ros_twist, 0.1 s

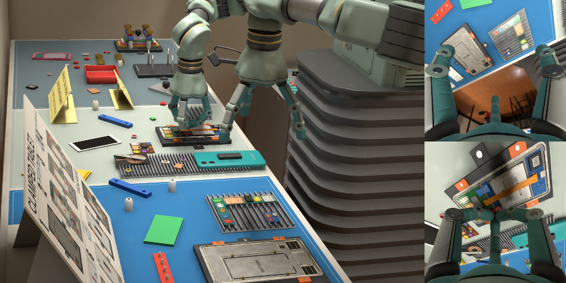R 444 -185 36, 0 0 -100, -54 84 0, 5, tips 0 -12 132, 9 5 131, -9 5 131. L 409 262 221, 0 0 -100, 0 -100 0, 142, tips 0 82 147, 71 -41 147, -71 -41 147. Base. Camera 786 1410 696, -23 -89 -39, -97 22 6

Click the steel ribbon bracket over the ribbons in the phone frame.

right_twist: {linear: {x: 0.033, y: 0.032, z: 0.067}, angular: {x: 0.01, y: -0.02, z: 0.63}}
right_gripper: {position: 0.019}
right_thumb: {thumb_x: 0.000, thumb_y: 0.000, thumb_z: 0.000}
right_index: {index_x: 0.000, index_y: 0.000, index_z: 0.000}
right_middle: {middle_x: 0.000, middle_y: 0.000, middle_z: 0.000}
left_twist: {linear: {x: -0.003, y: 0.002, z: 0.001}, angular: {x: 0.00, y: 0.00, z: 0.00}}
left_gripper: {position: 0.142}
left_thumb: {thumb_x: 0.000, thumb_y: 0.000, thumb_z: 0.000}
left_index: {index_x: 0.000, index_y: 0.000, index_z: 0.000}
left_middle: {middle_x: 0.000, middle_y: 0.000, middle_z: 0.000}
cmd_vel: {linear: {x: 0.000, y: 0.000}, angular: {z: 0.00}}
